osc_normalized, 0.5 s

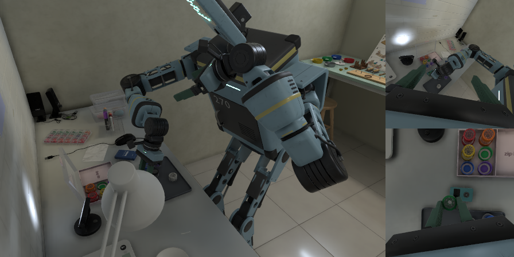R 493 -70 74, 35 3 -94, 9 -100 1, 33. L 400 93 479, 26 -81 -52, -86 -44 25, 110. Base. Camera 845 686 763, -53 -68 -50, -79 61 1

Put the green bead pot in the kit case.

[0.402, -0.516, -0.054, -0.007, -0.005, -0.178, 0.48, 0.000, 0.000, 0.000, 0.000, 0.000, 0.000, -1.00, 0.000, 0.000, 0.000]
